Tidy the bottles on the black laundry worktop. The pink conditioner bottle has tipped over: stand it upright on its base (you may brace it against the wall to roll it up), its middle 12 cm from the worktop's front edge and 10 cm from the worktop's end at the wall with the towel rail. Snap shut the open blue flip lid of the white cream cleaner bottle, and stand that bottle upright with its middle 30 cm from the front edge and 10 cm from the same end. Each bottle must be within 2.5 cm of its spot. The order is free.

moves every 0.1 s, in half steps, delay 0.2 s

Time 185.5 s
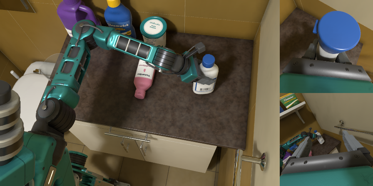C563 R483664255570507571568524431094e442729189 L535726378570571511515500401050e428689403

L573496559501472497500
L562502551501476497500e559484470
L549510540502480499500
L527518522
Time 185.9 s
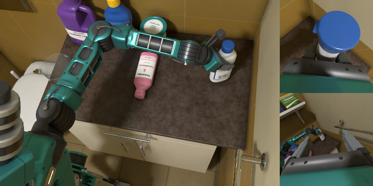C563 R483664255570507571568524431094e442729189 L552727392566571525536500407050e443686398

L507526505
L498522501
L497512499
L499504498
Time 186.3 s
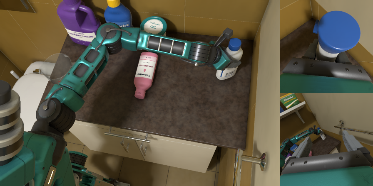C563 R483664255570507571568524431094e442729189 L557732396564571530542500409050e450685394

hold
hold
L497502499498500501540
L497502499498500501540
L495500498498500501540
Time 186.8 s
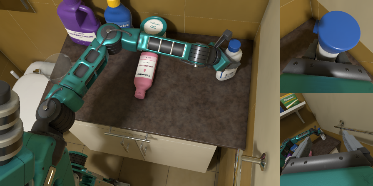C563 R483664255570507571568524431094e442729189 L557733396564570530542501409050e450686394

L491498496500500500540
L480492492500500500533
L466486486
L449480479500498500500
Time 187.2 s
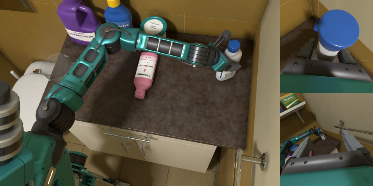C563 R483664255570507571568524431094e442729189 L556733395564571530542500409075e449686395

L430476473498496501500
L413482479496488504500
L402494489494478505500
L403504500490472507500
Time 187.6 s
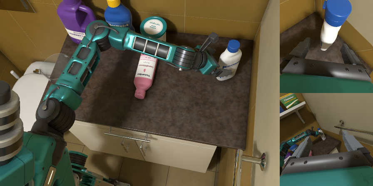C563 R483664255570507571568524431094e442729189 L542728390563571531544499410094e441687399

L408514509489468510500
L409520510488466511500
L407520511488464511500e456516507
L407520511488464511500e456520507
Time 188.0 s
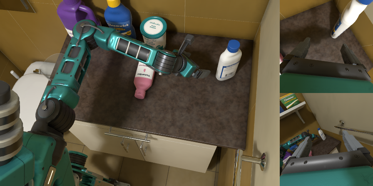C563 R483664255570507571568524431094e442729189 L521730390552577538563496422094e429689403

L407520511488466511500e455518505
L406520510488466513500e451516505
L406518510490464512500
L408518509489464510500
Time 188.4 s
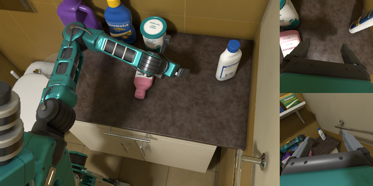C563 R483664255570507571568524431094e443729189 L501734392535584542581495442094e418693405

L411518509488466511500
L419516508489470510500
L433514505493476508500
L453510504494482505500
